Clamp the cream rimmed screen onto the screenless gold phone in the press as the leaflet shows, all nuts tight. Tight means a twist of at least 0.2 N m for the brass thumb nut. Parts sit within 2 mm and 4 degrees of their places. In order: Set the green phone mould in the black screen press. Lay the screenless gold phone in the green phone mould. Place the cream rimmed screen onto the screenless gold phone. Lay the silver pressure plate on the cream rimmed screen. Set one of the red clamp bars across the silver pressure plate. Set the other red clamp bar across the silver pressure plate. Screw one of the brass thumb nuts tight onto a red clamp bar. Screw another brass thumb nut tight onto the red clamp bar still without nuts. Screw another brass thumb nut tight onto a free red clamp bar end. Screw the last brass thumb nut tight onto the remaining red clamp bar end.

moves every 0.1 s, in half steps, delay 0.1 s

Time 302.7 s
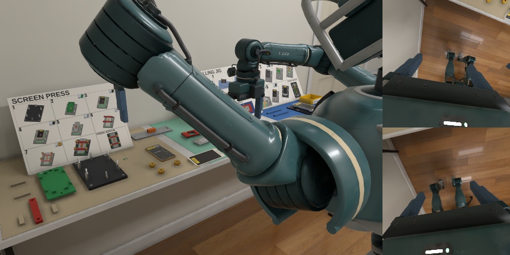C522 R544583465499600500578500563110e613541492 L479558414499600500578501562110e486510339

hold
B503499500
B510497499
B520495498
B529493497
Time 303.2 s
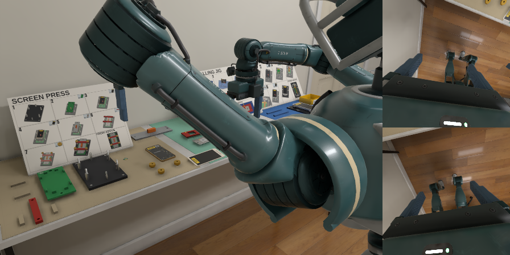C522 R543583468499600501578500562110e613541494 L478558417499600500578501562110e485510341

B538491496
B546488495
B553486495
B557485495
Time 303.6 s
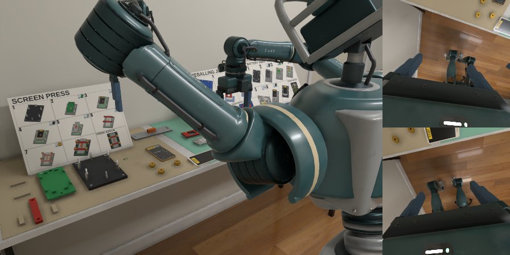C522 R536583485499600500579500561110e607541509 L470558435499600500579501561110e478510358

B562484494
B563484494
B564484494
B563484493
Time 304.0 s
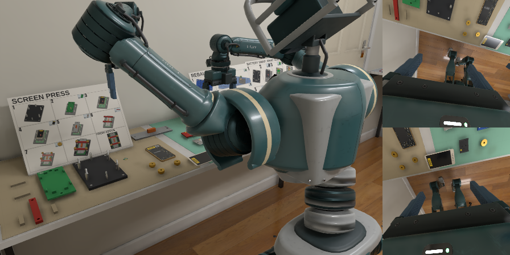C522 R527583513499600500580500560110e598541534 L460558464499600500580501560110e467510385

B561484493
B557485494
B551487495
B545488496
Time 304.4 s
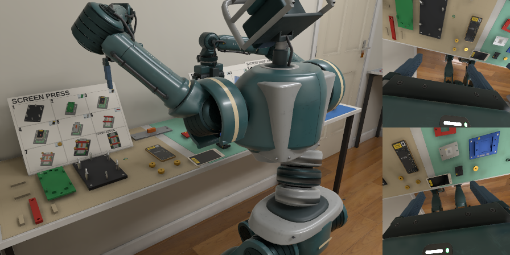C522 R518583539499600500581501558110e590541559 L450558492499600500581501558110e455510413

B537490497
B528493497
B519495498
B510498499
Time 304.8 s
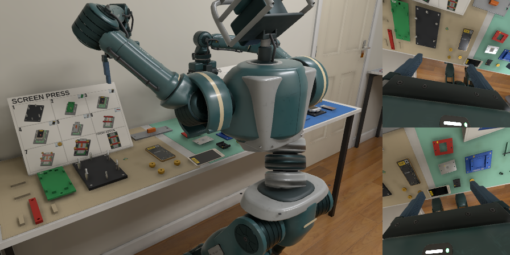C522 R514583554499600500582501557110e585541575 L445559508499600500582501557110e449510431

hold
hold
hold
hold
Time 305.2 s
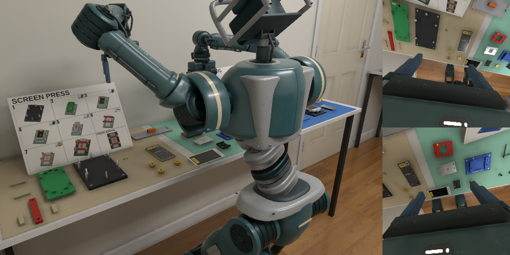C522 R513583555499600500582500557110e584541578 L445558508499600500582501557110e448510433

hold
L498500499
L495498497500496500500
L486496491502490501500
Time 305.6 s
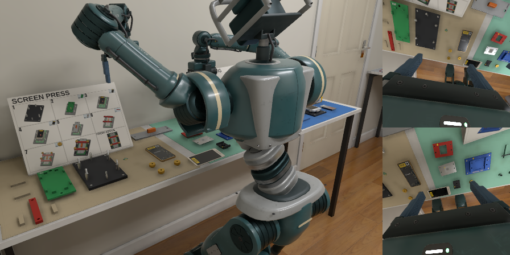C522 R513583555499600500582500557110e584541578 L445558508499600500582501557110e448510433

L477492487504484502500
L468490480503478504500
L459488474505472504500e508498470
L454486467507468503500e509498462
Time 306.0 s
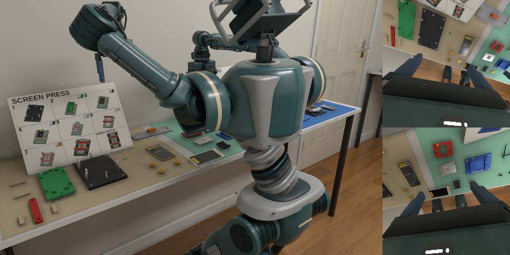C522 R513583555499600500582500557110e584541578 L439556505497600502573501568110e448511430

L447484459507462503500e507502459
L441486452508456502500e506506456
L438488445511452501500e506512450
L435488437511448501500e506516445
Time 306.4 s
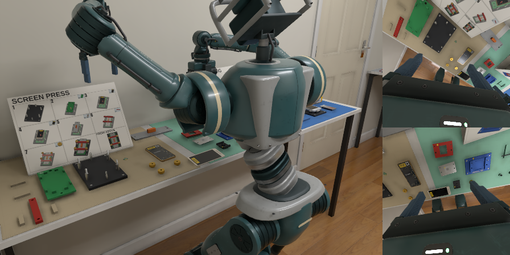C522 R513583556499600500582501557110e584541578 L426553495494600507548496588110e449511421

L434492430512444499500e506520445
L435500424512440497500e507524444
L435510418512438494500e506530443
L438518417513436491500e504536446
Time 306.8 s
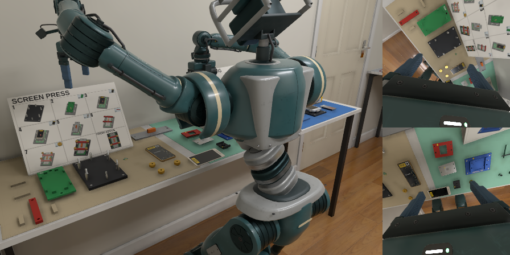C522 R513583555499600500582501557110e584541578 L412552479491599514506486599110e451516408

L443528417513436486500e503544448
L448538419512436484500
L452548426511436483500
L457560433511438481500e496556462
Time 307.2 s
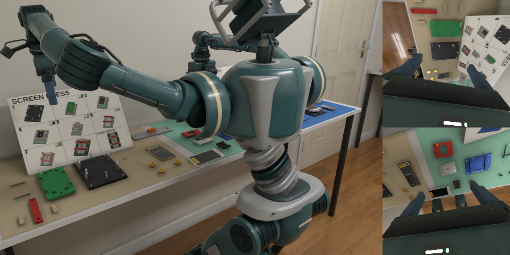C522 R513583555499600500582501557110e584541578 L399559460493598521456478587110e451526396

L465568443510440478500e493562468
L470574457508442475500e490560480
L475580470504444473500e486564489
L481582484501448474500e481564498
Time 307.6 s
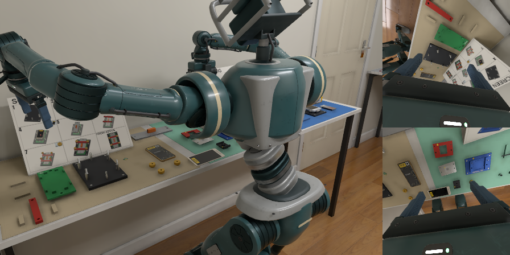C522 R513583555499600500582501557110e584541578 L392575449499596527418484556110e450539390

L486582498501452476500e480560504
L489580508499456475500e479556512
L492574521496460476500e474550521
L495568529493462479500e474542527
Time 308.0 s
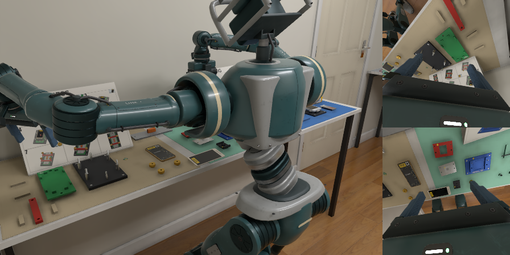C522 R513583555499600500582500557110e584541578 L388593449508595529403502522110e445552390

L496558536491464482500e474532532
L496552540488466483500e474530536
L497542543486470487500e474524541
Re501498498 L495532542485472490500e476514540
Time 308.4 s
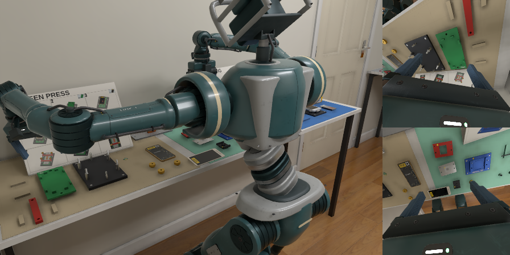C522 R513583555499600500582500557110e584541578 L387605457514596525401516495110e440561397

L493524541485474495500e476506540
Re501498498 L490514544483472498500e478498545
L492508540484474501500e480494541
Re500500500 L490502531485478504500e485490535
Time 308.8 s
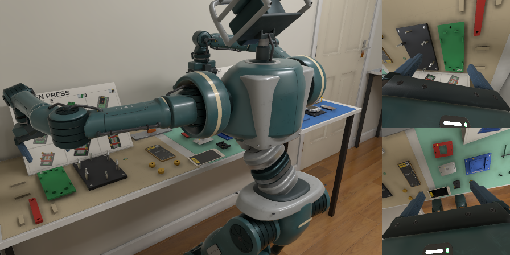C522 R513583556499600500582500557110e585540578 L386610466514598517406518473110e435563407

L487498527485480504500e490488535
Re498500499 L486492524486480506500e489484532
L487490518488482507500e491484527
L488486516489484508500e496480522
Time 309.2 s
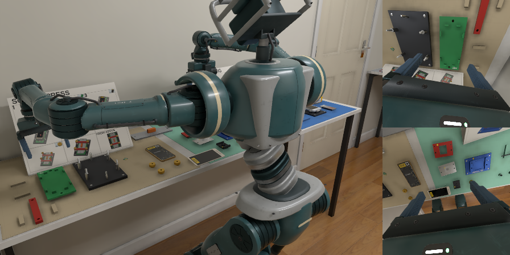C522 R513583556499600500582500557110e585540578 L383610472508599508411511456110e432560414

L488488512492484507500e495482520
L489486510492486507500e496486518
L490488506492490507500e498488513
L493490505495492506500e497490512
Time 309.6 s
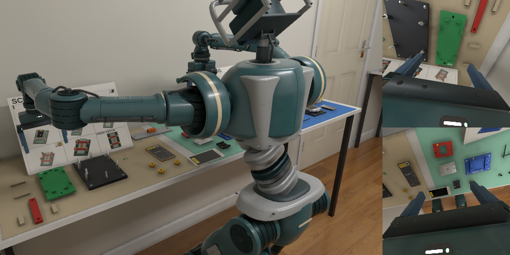C522 R513583555499600500582500557110e585540578 L380607474503600502416503446110e430556419

L494494504498494504500e500494504
L496496503
hold
hold
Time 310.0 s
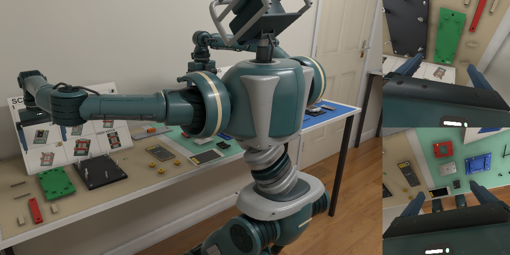C522 R513583555499600500582500557110e585540578 L379605475500600500418501443110e430555420

L498514499499500502493
L498532499
L500550500
L502560501
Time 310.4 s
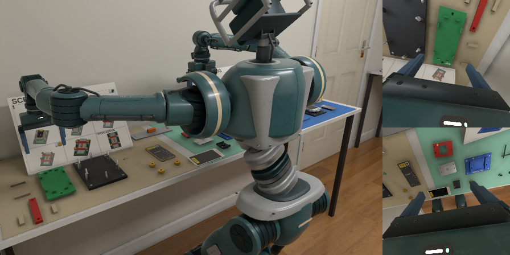C522 R513583555499600500582500557110e585540578 L379610475499600500418500443103e430556420

L501560498
L501550498
L500536500
L500524500
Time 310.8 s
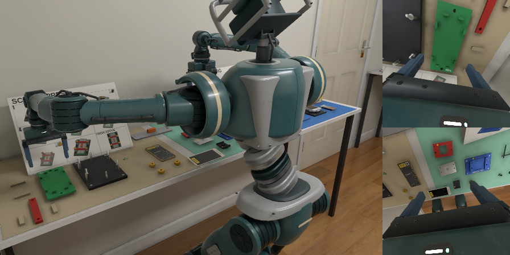C522 R513583555499600500582500557110e585540578 L379622475500600500418500443103e430559420

L500518500
L500516500
L499512502
L500506500
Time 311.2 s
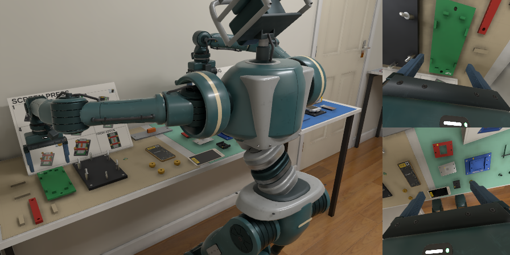C522 R513583555499600500582500557110e585540578 L379626475499600500418500443103e430560421

L500502500
L500502500
hold
hold
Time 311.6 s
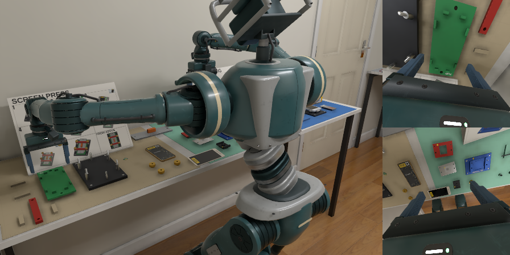C522 R513583555499600500582500557110e585540578 L379627475499600500418500443103e430560421

hold
L504516497501498498500
L506532496
L506542496
L505544498500498500500
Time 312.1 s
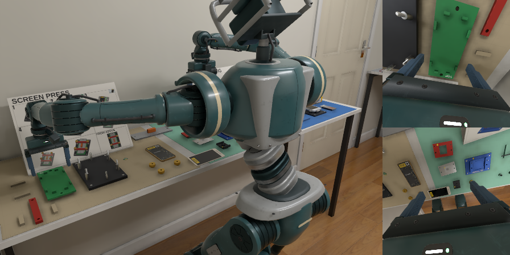C522 R513583555499600500582500557110e585540578 L380630474500600500418500442103e430561421

L503538499
L500528500
L500516500
L500508500
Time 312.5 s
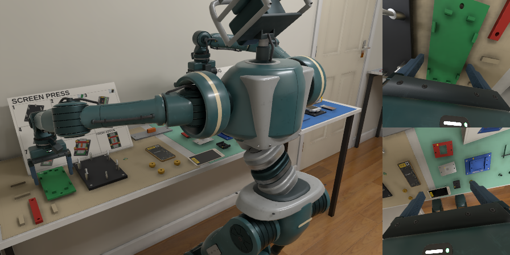C522 R513583555499600500582500557110e585540578 L380639474500600500419500442103e429563422

L500502500
hold
hold
L500500500500500500460
L500500500500500500460
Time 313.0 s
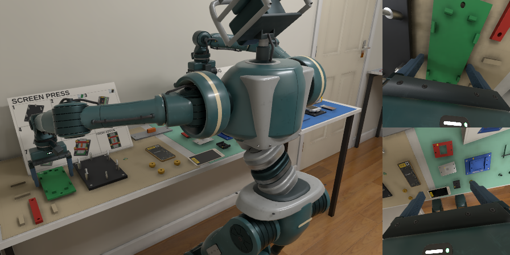C522 R513583555499600500582500557110e585540578 L381640474500600500419500442103e429564422

L500500500500500500460
L500500500500500500460
L500500500500500500490
L500500500500500500490
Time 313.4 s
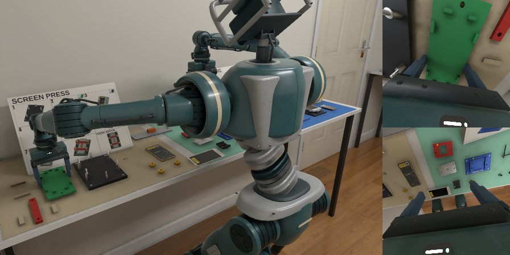C522 R513583555499600500582500557110e585540578 L381640474500600500419500442087e429564422

L500492500500500500490
L500474500
L500452500
L500432500e503478493
L506422505e501476494
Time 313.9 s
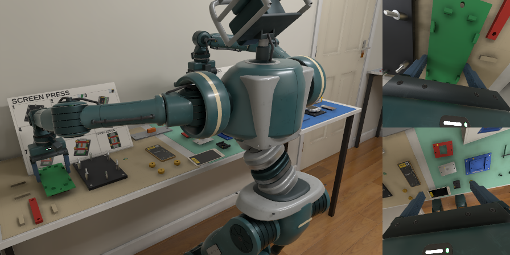C522 R513583555499600500582500557110e585540578 L381634474500600500419500442087e430562421

L520422514e502480492
L541436524e502488492
L564460538498502499500e503488495
L578482549
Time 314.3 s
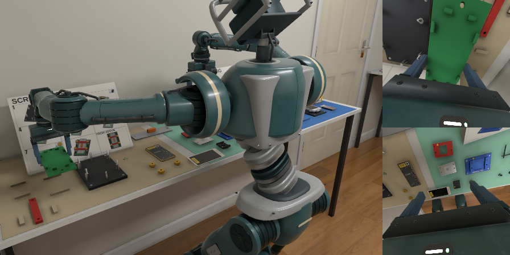C522 R513583555499600500582500557110e585540578 L385618477500600500419500442087e431558418

L585492554
L584498552
L582500551501502498500
L569510542
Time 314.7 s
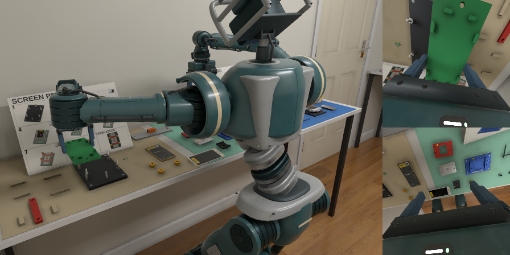C522 R513583556499600500582500557110e585540578 L403616489500600499418500442087e430557420

L544528528
L523536513
L509532504500500500500
L502524501
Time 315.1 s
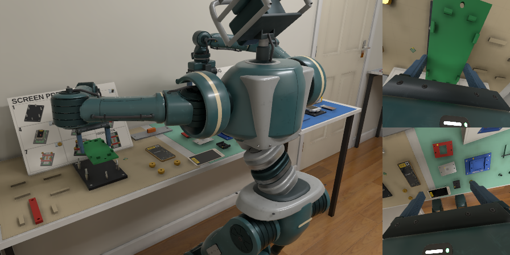C522 R513583555499600500582500557110e585540578 L414621495501600500418500443087e429558423

L500520500
L498516499
L498510499
L500504500
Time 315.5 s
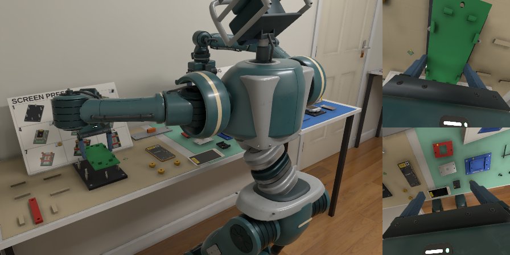C522 R513583555499600500582500557110e585540578 L414625496500600500418500443087e429559424

L500502500
hold
hold
hold
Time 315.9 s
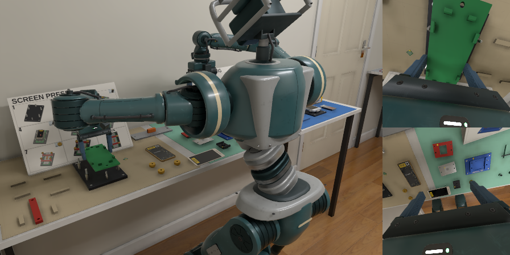C522 R513583555499600500582500557110e585540578 L414626496500600500418500443087e429559424

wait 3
L494506499500498500500
L488514497
L492518498500498500500
L497516501
L500512500
